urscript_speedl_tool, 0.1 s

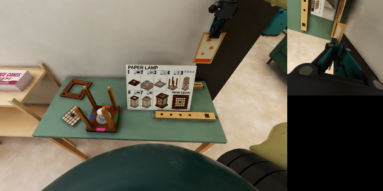R 377 331 678, 0 100 0, 4 0 100, 4. Base. Head -15 52. Camera 745, 0 78 62, 100 0 0

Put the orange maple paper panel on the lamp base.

speedl(in_tool([0.144, -0.054, -0.165, 0.00, 0.00, 0.00]), a=5)
rq_move(255)
set_base([0.000, 0.000, 0.00])
set_head([0.00, 0.00])
